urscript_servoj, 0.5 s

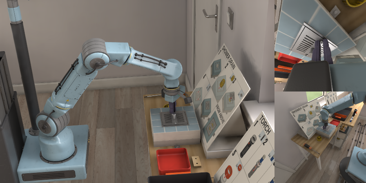R joints 28 31 39 96 -42 71 -144, 573 -9 90, 1 0 -100, 61 79 1, 7. Torso joints 346. Base. Camera 403 -1583 1078, 1 87 -49, 100 -5 -5
servoj([0.4894, 0.5492, 0.6875, 1.6672, -0.7333, 1.2442, -2.5066])
rq_move(229)
set_torso([0.346])
set_base([0.000, 0.000, 0.0000])

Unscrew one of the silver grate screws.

servoj([0.5548, 0.5853, 0.7904, 1.6575, -0.8108, 1.2832, -2.8589])
rq_move(254)
set_base([0.000, 0.000, -0.0001])
